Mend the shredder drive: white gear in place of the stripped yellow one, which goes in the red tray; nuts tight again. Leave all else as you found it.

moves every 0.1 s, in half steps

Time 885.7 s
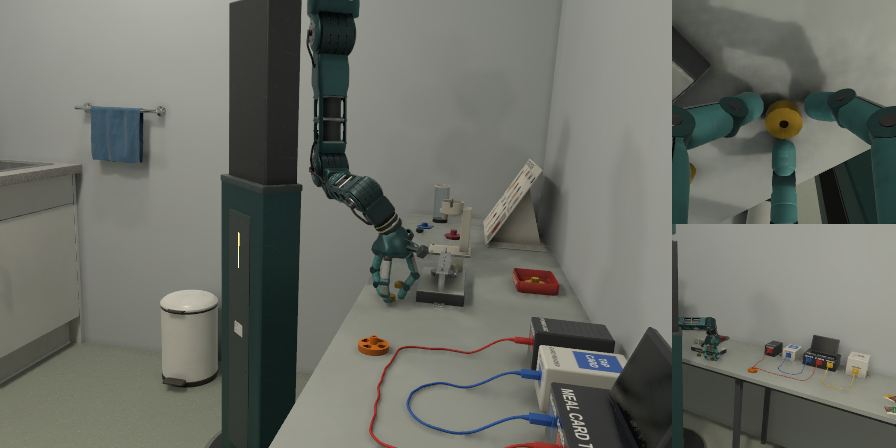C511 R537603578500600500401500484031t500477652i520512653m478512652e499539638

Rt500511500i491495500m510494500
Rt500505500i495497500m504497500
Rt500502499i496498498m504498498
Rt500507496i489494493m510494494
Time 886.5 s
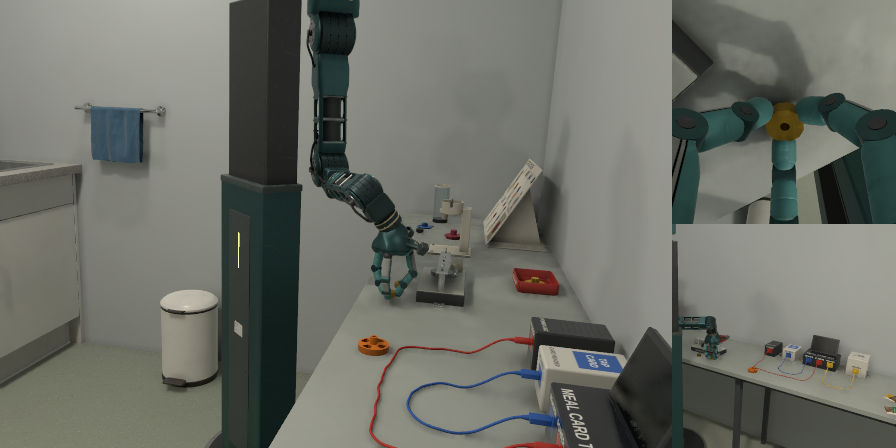C511 R537600578500600500401500484020t500482652i516509652m483510652e499539638

R500478500
R500486500
hold
Rt500509496i487493493m512493494
Rt500510495i486492492m513492493
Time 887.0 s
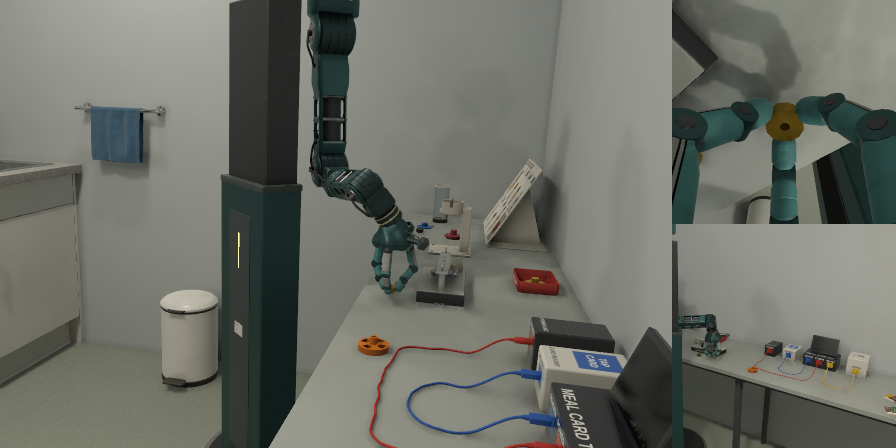C511 R537598578500600500401500484021t500482652i516509653m483510652e499539639

R502496501t500512494i483490490m516491491
R506476501
R513454501500498500500
R525432501502494501500
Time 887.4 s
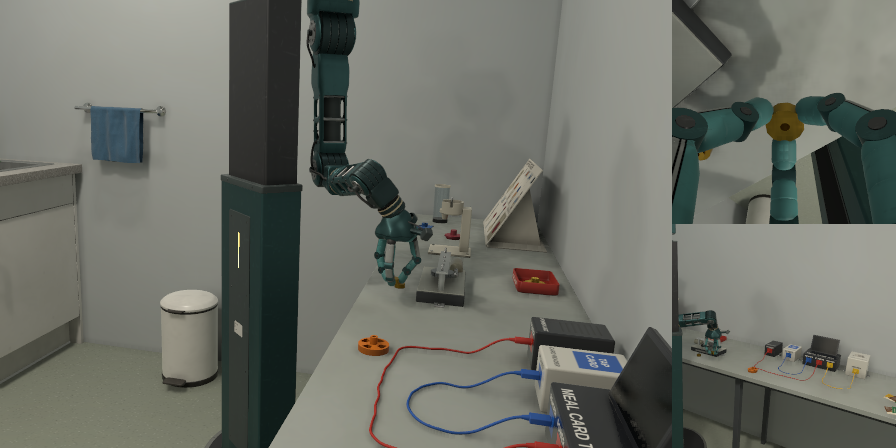C511 R539591579500600500402500483020t500482652i516509652m483510652e499539638

R537418503502488501500t500510496i485491492m514492493
R560428505500476500500t500512495i483490491m515491492
R582452506500466500500
R594476506500458500500
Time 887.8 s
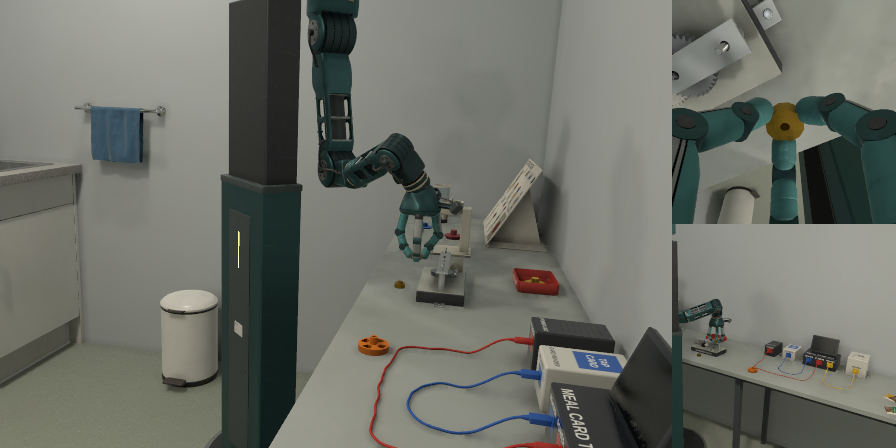C511 R554577580500600499407499463020t500482652i516509653m483510652e504538630

R591494507500458500500
R569506505501468498500
R542512504501480498500
R518510501501490498500
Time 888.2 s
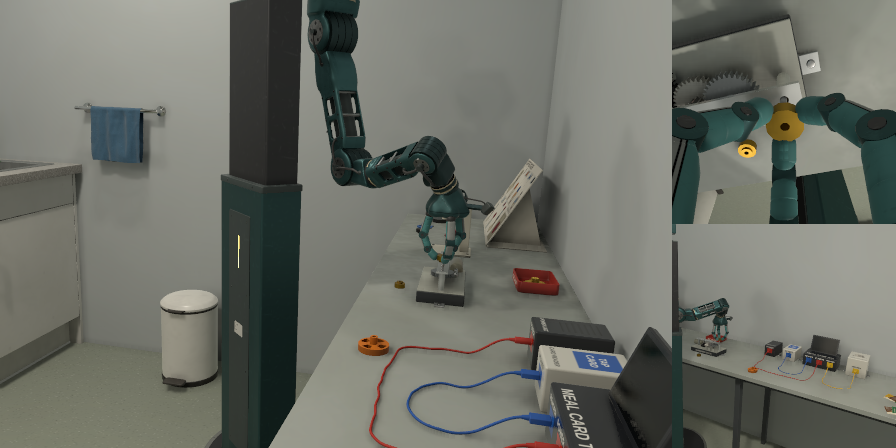C511 R567579581500600500417499444020t500482652i516509653m483510652e513535623

Rt500508497i488493494m510494495
hold
Rt500508496
hold
